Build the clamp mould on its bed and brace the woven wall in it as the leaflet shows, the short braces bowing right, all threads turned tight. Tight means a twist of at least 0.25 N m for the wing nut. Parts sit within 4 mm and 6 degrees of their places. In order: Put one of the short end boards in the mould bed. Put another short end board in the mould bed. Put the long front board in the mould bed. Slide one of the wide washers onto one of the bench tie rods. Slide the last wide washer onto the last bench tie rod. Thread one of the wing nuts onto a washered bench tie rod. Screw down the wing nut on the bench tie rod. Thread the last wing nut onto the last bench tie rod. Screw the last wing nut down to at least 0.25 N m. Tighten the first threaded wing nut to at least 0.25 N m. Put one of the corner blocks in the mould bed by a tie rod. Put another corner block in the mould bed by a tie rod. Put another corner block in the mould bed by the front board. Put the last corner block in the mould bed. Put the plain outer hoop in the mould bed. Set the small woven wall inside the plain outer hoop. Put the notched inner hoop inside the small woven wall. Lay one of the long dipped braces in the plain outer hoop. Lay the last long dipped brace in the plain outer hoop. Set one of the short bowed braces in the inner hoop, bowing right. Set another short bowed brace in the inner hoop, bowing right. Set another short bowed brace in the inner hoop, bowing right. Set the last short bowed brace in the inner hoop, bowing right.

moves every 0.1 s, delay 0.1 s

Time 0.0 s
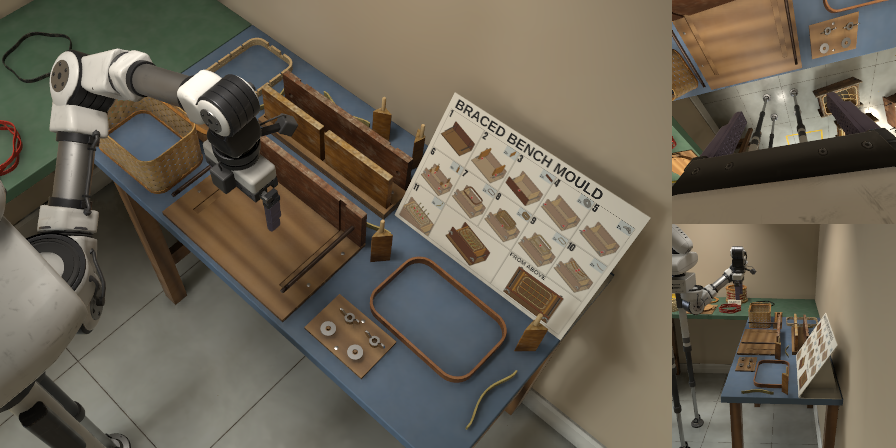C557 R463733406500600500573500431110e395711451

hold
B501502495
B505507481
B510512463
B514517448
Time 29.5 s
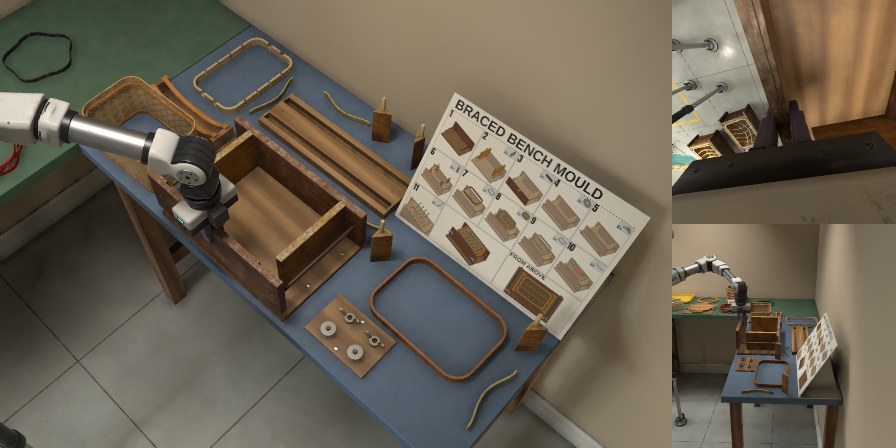C557 R440790424500600501569500572016e353708428

hold
R500498500
hold
hold
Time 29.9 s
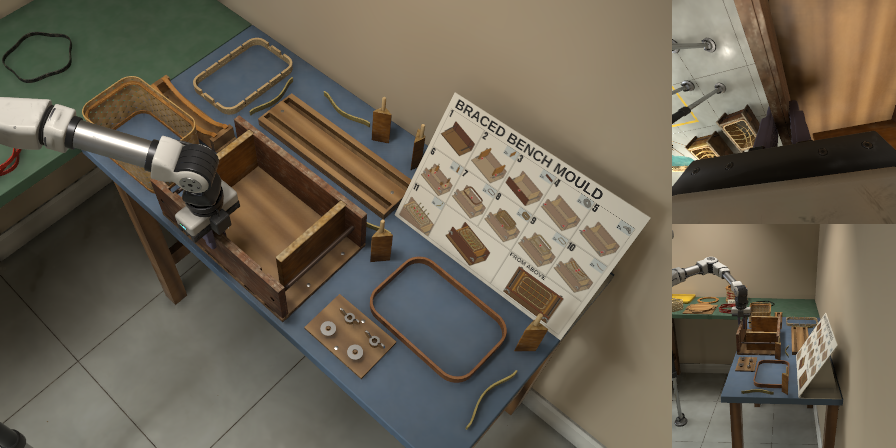C557 R440792424500600501569499573016e353708428

R501500501
R501502502
R502502503
R503501503499500500500
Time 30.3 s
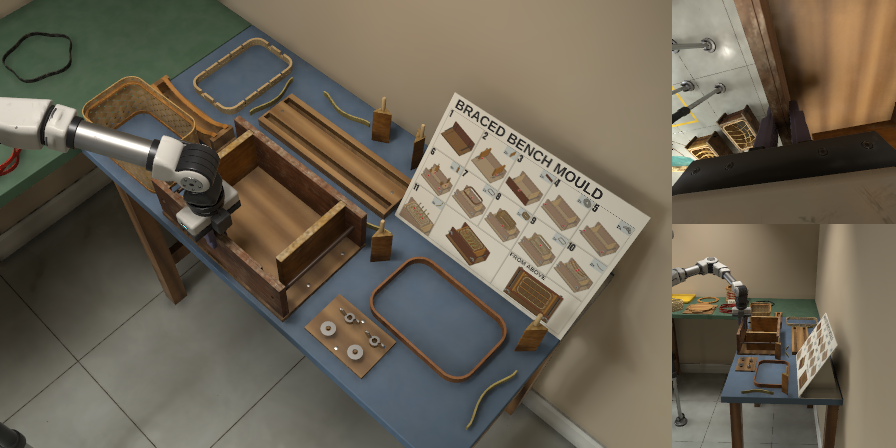C557 R440792425500600501569500573016e354709428

R503500504
R503499504
R503499504
R504498504
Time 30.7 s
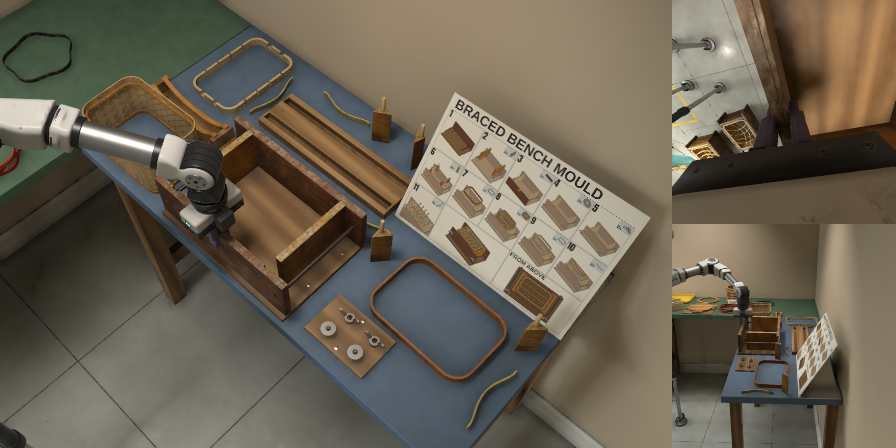C557 R441793426500600500569500572016e355710428

R504498504
R504498504
R504499503
R504498503
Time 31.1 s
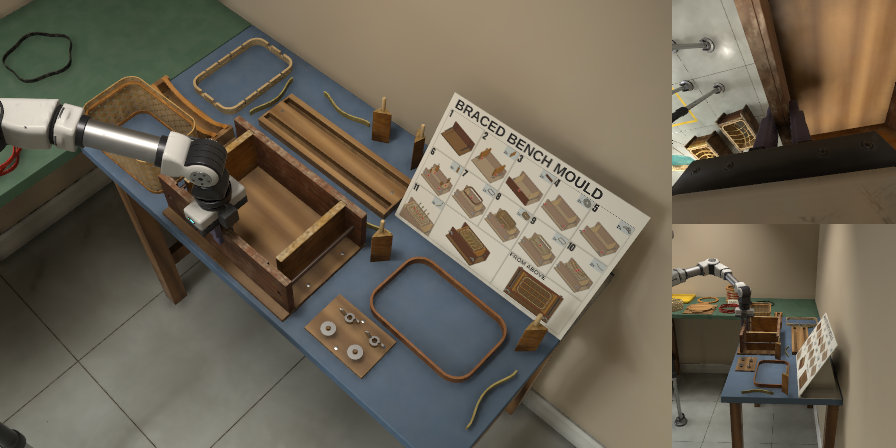C557 R443793428500600500569500573016e356710429

R504498504
R503498504
R503499504
R504499504
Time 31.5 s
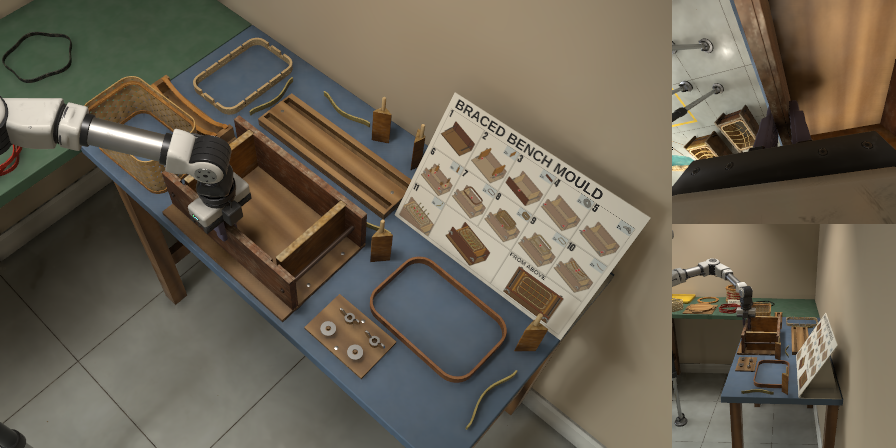C557 R445793430500600500569500572016e358711429

R504498504
R503498503
R502498502
hold
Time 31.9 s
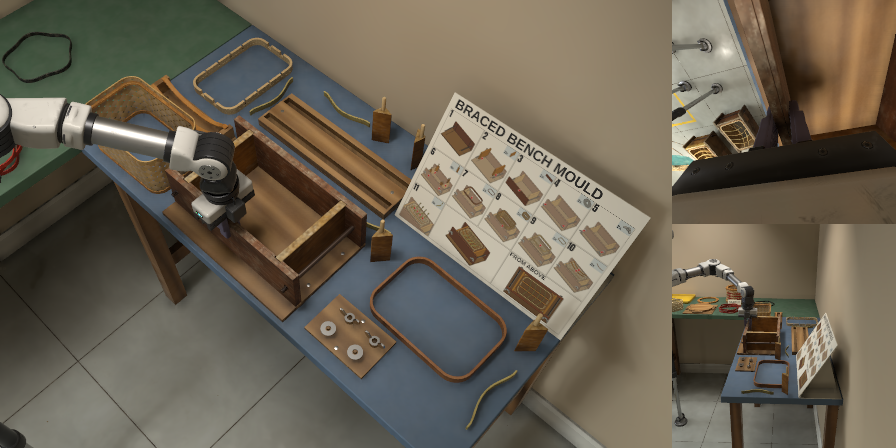C557 R446793431500600500569500573016e359711429

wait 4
R501498500
hold
hold
R501500500500500500518
hold
hold
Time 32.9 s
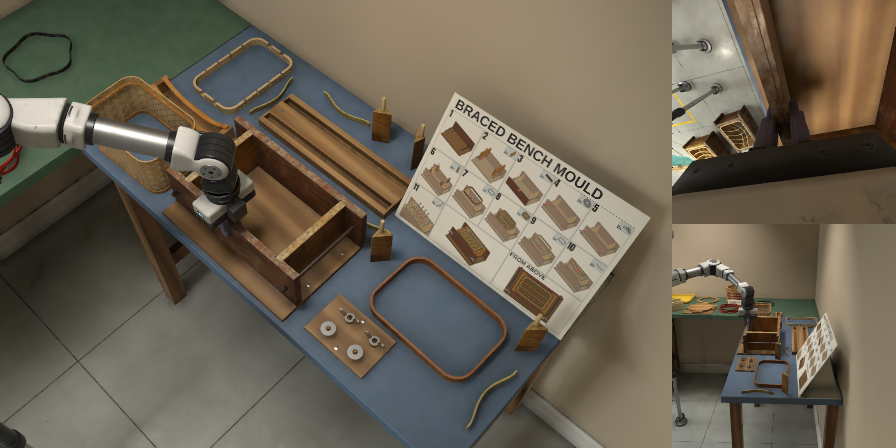C557 R446793431500600500569500573016e360711429

hold
hold
R499500500
hold
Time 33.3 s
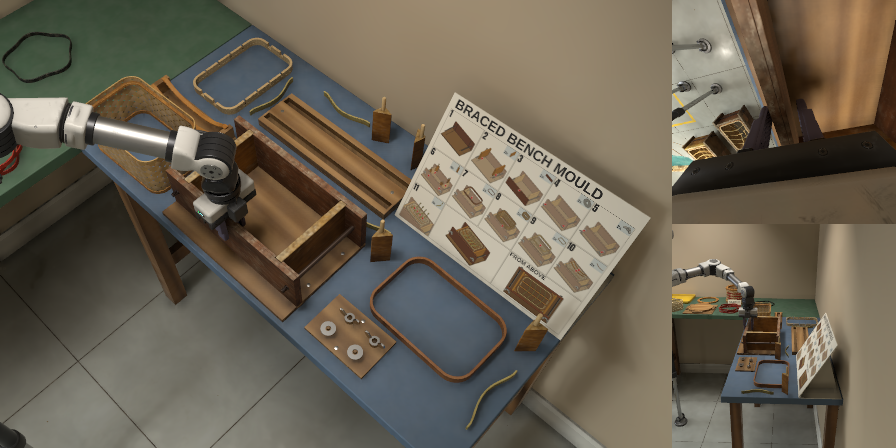C557 R447793432500600500569500572034e360711429

hold
hold
R500498500
R500490500
R501479499500500500512
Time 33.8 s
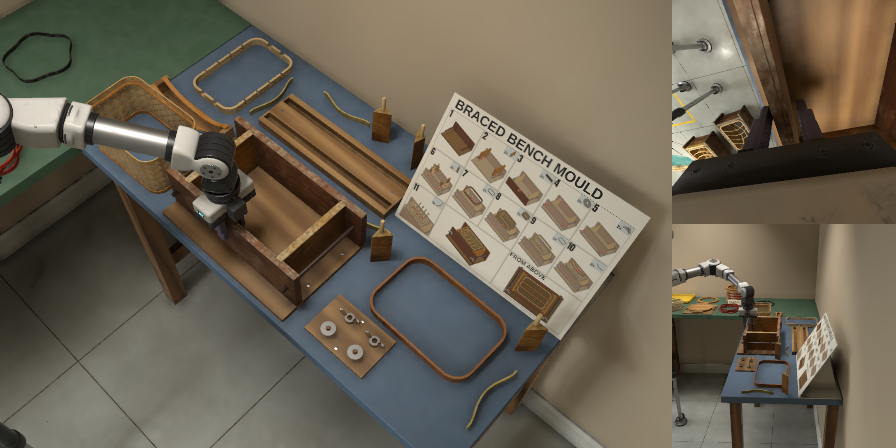C557 R446793432500600500569500572034e360711429

R506471495500499500500
R513470488500498500500
R526479475500497500500
R538489464500496501500
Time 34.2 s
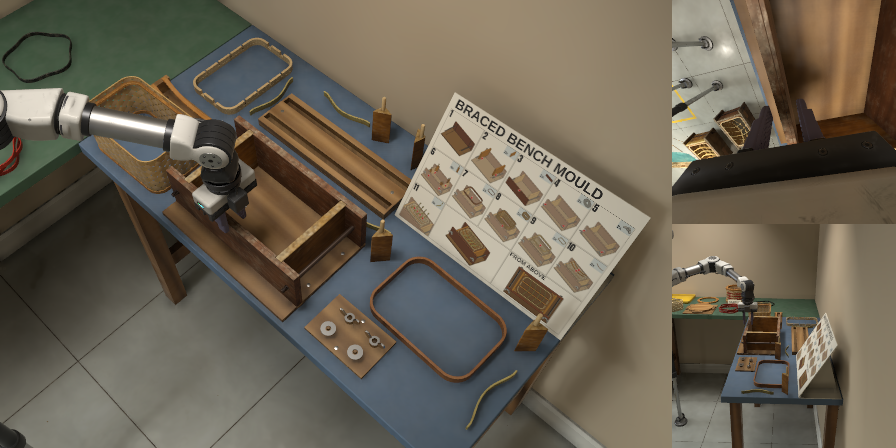C557 R449782429500600500568500573034e361706428

R544497458500495501500
R545500457500494500500
R544500457500493499500
R544500457500493500500
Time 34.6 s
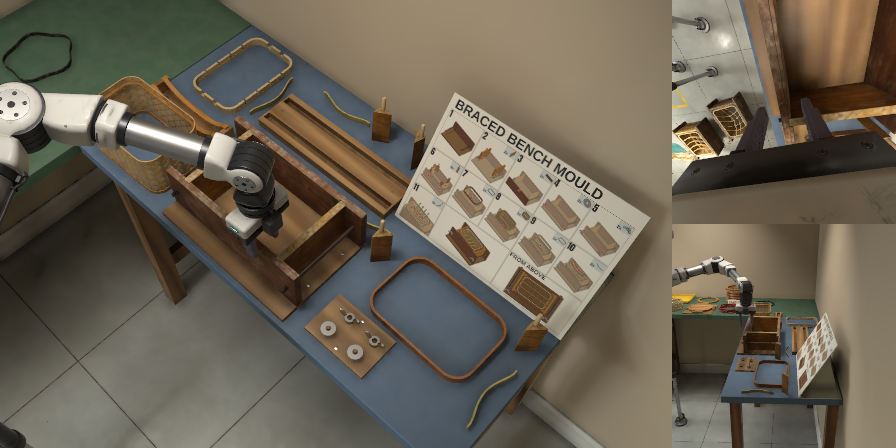C557 R466780413499600500562500578046e379704425

R544502457500493500500
R544508458500493500500
R538521464500493499500
R531535471500494499500
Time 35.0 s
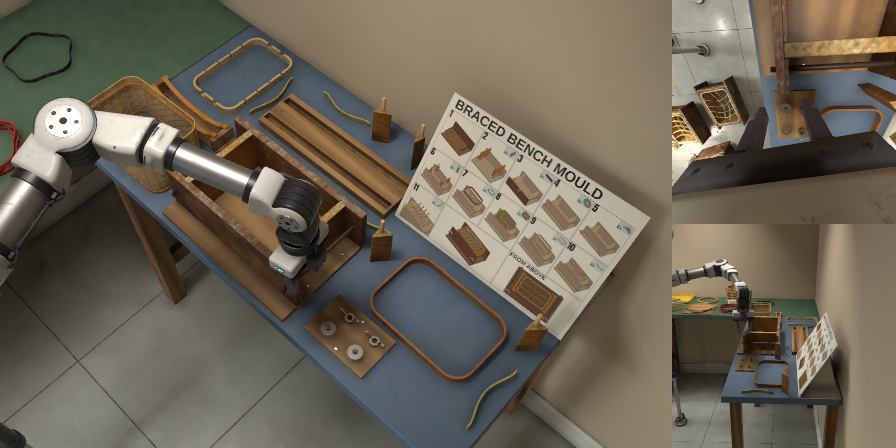C557 R485781395499600500554500584046e400706418

R519543482500496499500
R510543491501497500500
R503535497
R501525499
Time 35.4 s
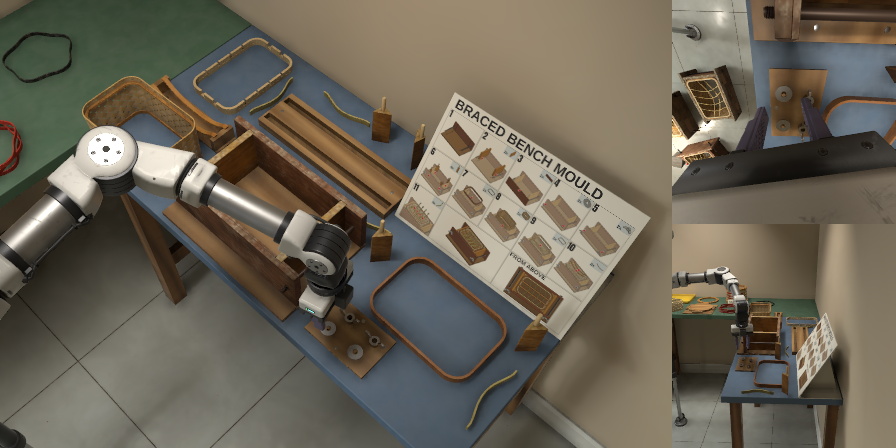C557 R495797387499600500548500588046e412715413

R500513500500500499500
hold
hold
hold
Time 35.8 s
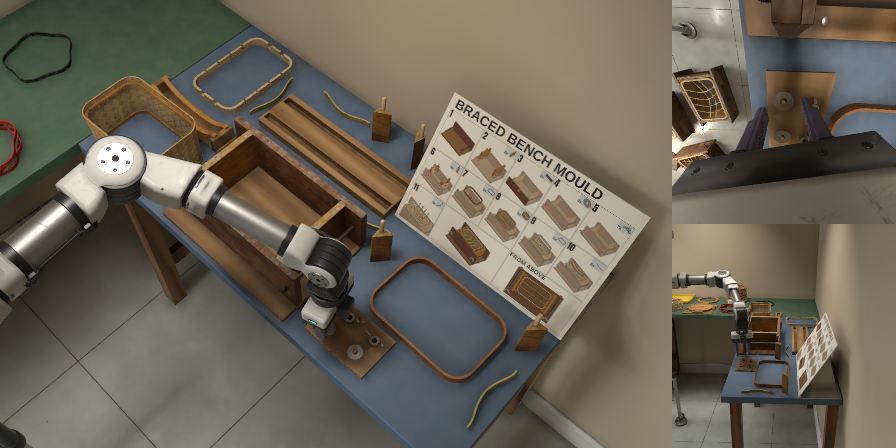C557 R495804386500600501547500588046e413719412

R500507500
R500515500499500500500
R500517500
R500513501
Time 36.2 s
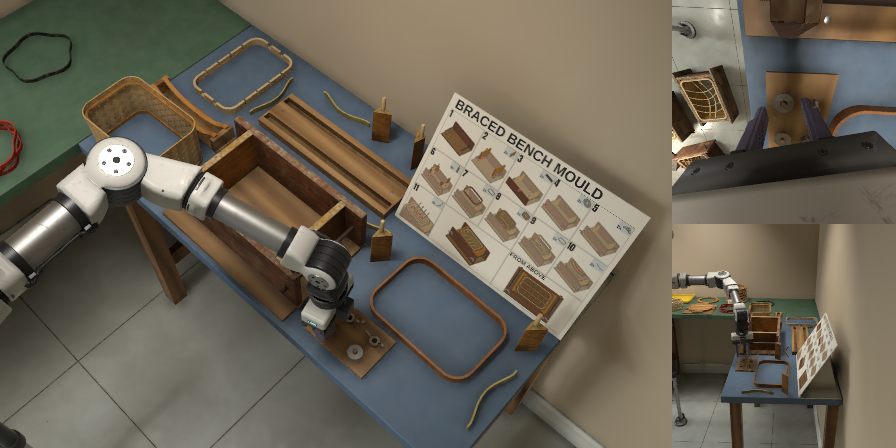C557 R495807386500600500547500588046e413721412

hold
R499502500
hold
R500500500500500500460
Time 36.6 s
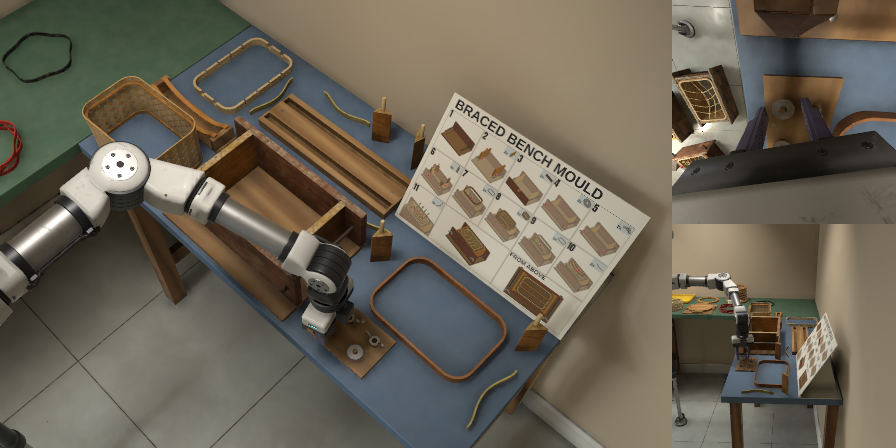C557 R495810386500600500547500588046e413723412

R500500500500500500460
R500500500500500500460
hold
R500500500500500500464
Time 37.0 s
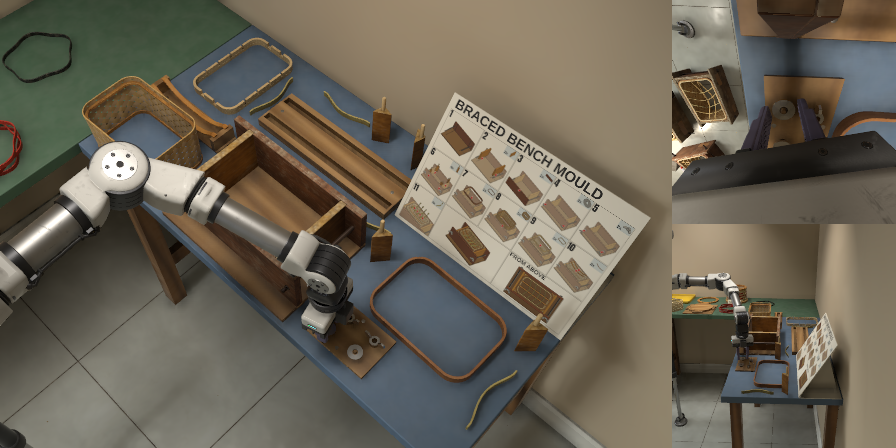C557 R495810386500600500547500588029e413723412

hold
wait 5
R500490500
R501479499500500499500
R501472496501501495500
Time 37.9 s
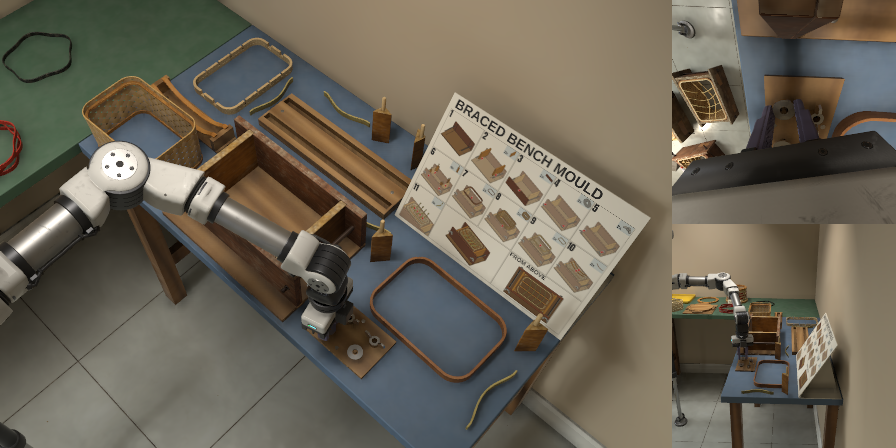C557 R495809386500600500548500588028e413722412

R501470491501502491500
R499466487500504481500
R494464485497506473500
R481467490491507467500
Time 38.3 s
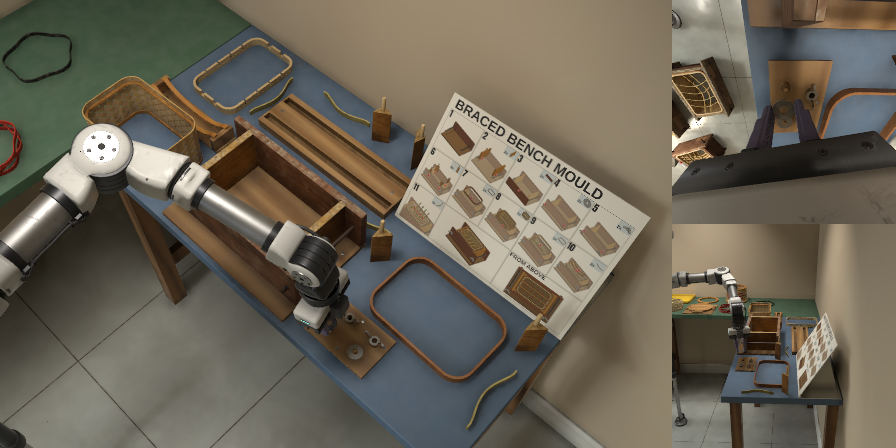C557 R495794382520598500550489586028e401712419

R468473497483507465500
R456482505473504471500
R450489512465500479500
R450497519461494489500e400572492
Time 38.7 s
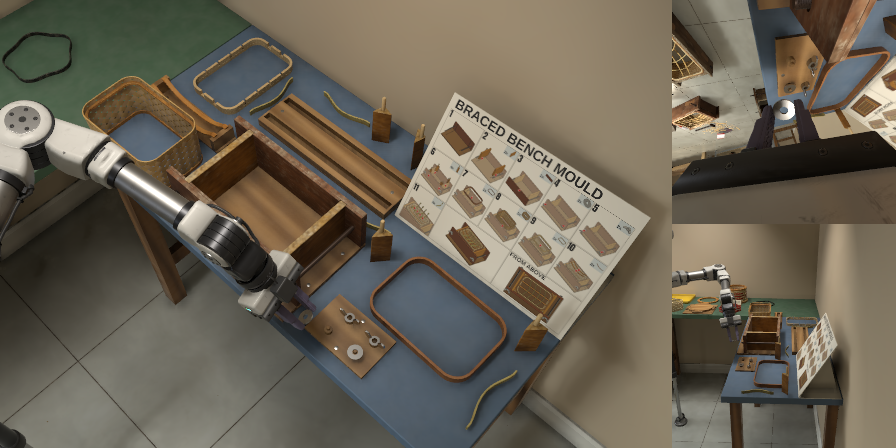C557 R483785381556580478551488585028e369720429

R453502522460489498500e418573478
R456505522460486505500e437560472
R458507523461484510500e449542472
R459509525463482514500e456523475
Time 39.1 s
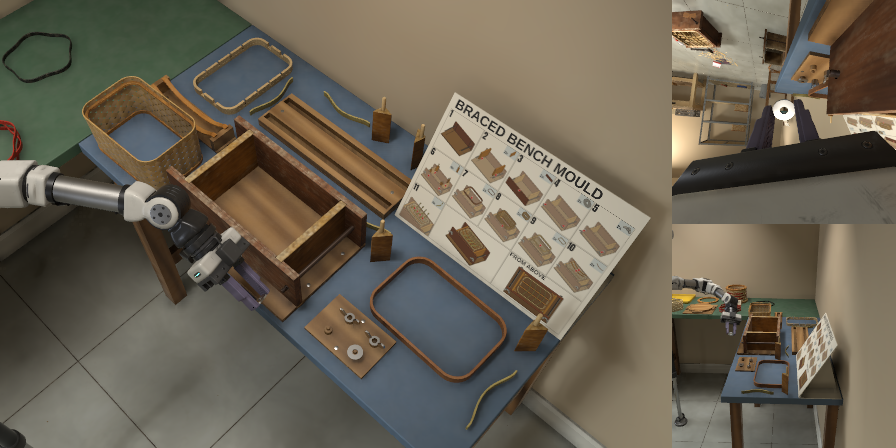C557 R462784389568554450538533586028e333747422

R460510526465480516500
R461512528469477518500
R462514530472475519500
R461515533475472520500
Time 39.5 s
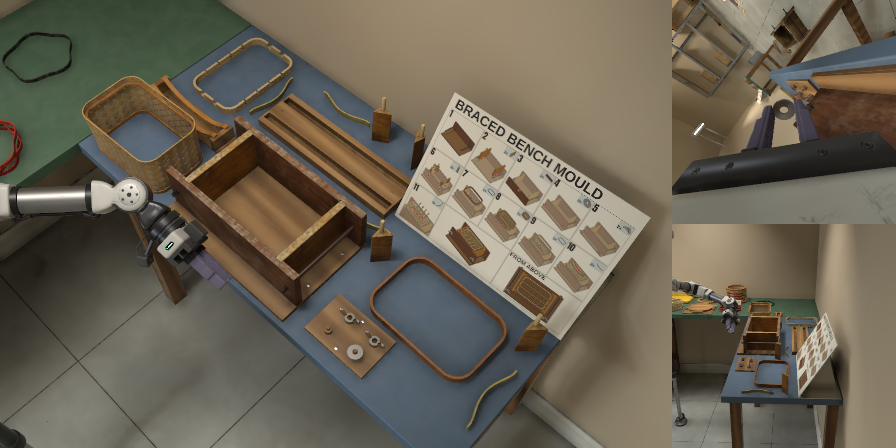C557 R446788400573542447503576564028e315752412

R460517537479469520500
R458519541486466518500
R458520545493463516500
R461518545502463510500
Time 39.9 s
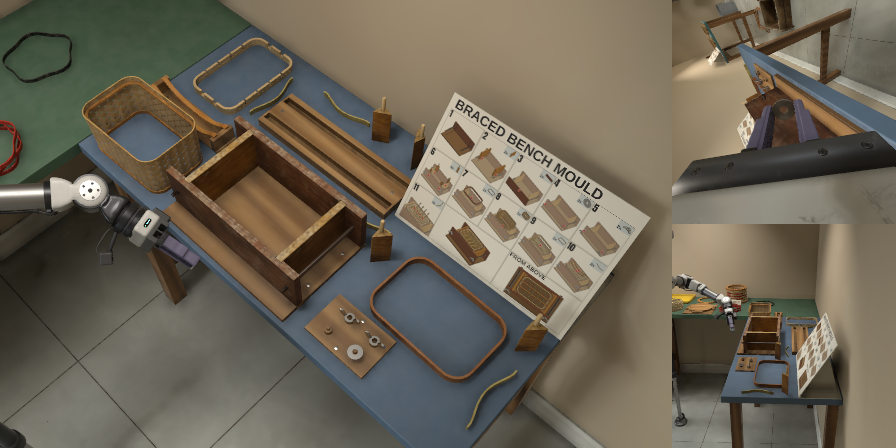C557 R426796417581552473454585525028e297734403

R466516544510465504500
R472511542516468498500
R477506540521470492500e510469508
R482501538525472488500e501508502
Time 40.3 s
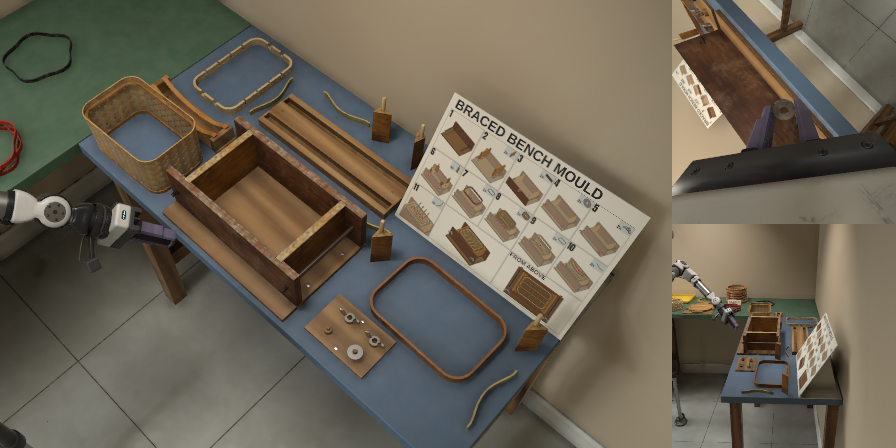C557 R414802433582556516443581511028e296717402

R488498536528473485500
R495494530527477483500
R503491522525482483500
R508490517519487486500
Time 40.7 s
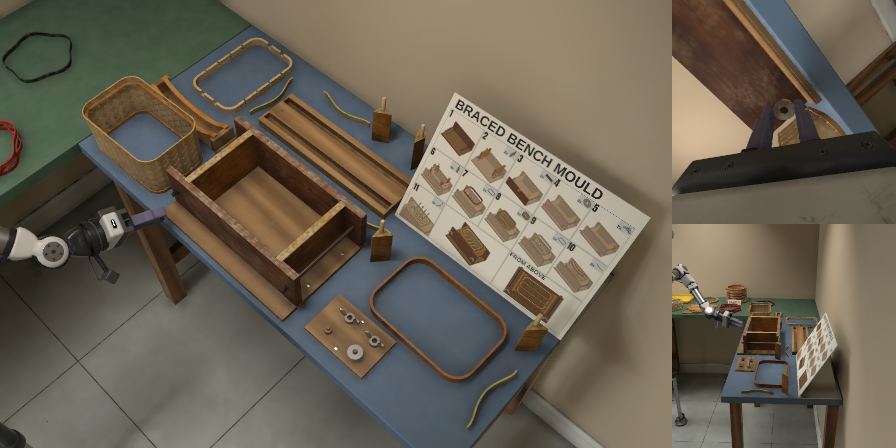C557 R408800449574519564456586525028e294738399

R511492513511492491500
R509496510505496495500
R505498505502499498500
hold
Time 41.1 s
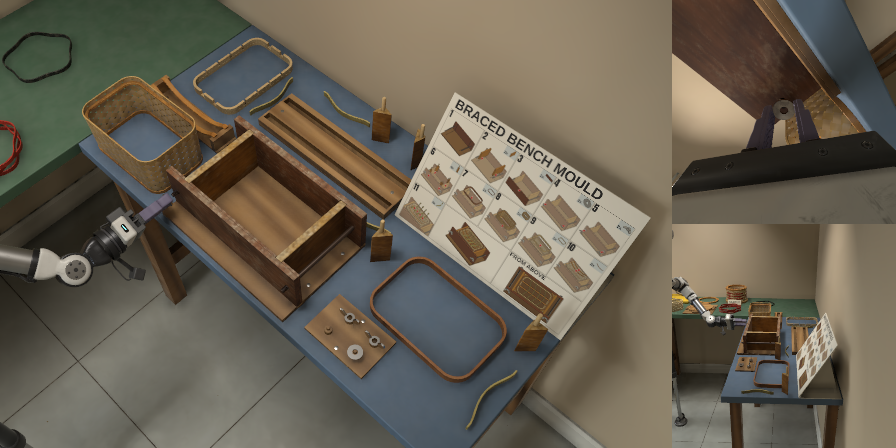C557 R411798454568501573463587533028e297748398

hold
hold
R501501500
R503500502
R504500504501501499500
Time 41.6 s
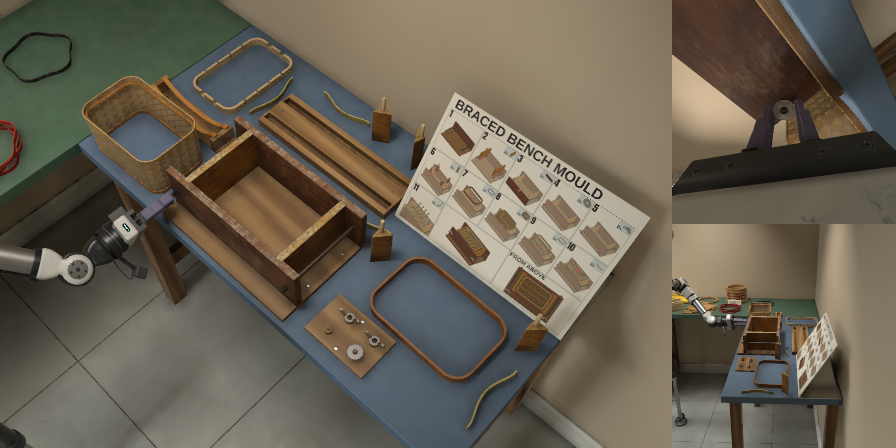C557 R412798454568500573463587534028e297749398

R504500505
R504500504500500500500
R504499504
R504500504
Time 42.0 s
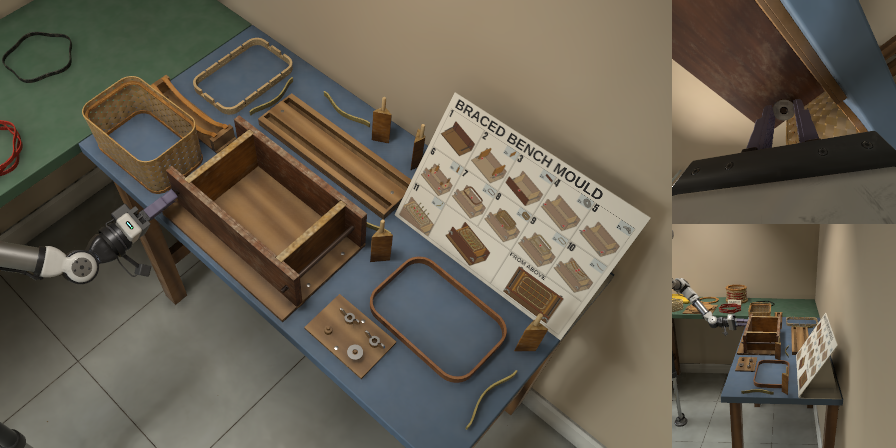C557 R414798456569499573464587535027e298750399

R504501504
R503501503
hold
hold
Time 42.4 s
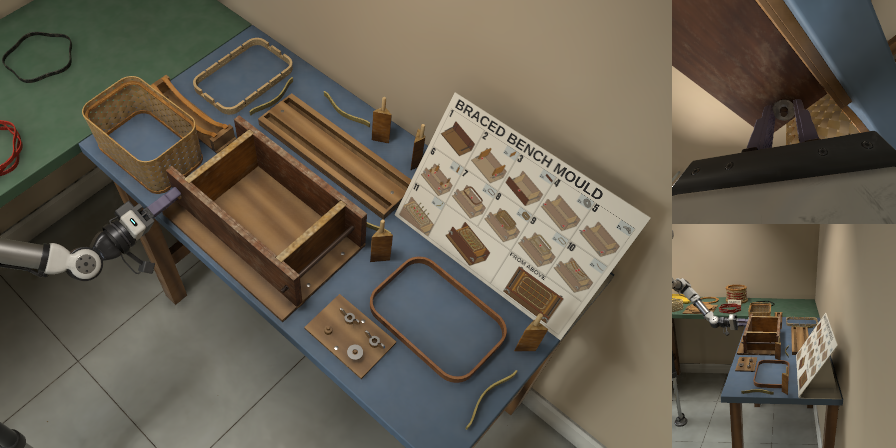C557 R415797457569499573464587535027e300750400

hold
hold
R501501500500500500511
hold
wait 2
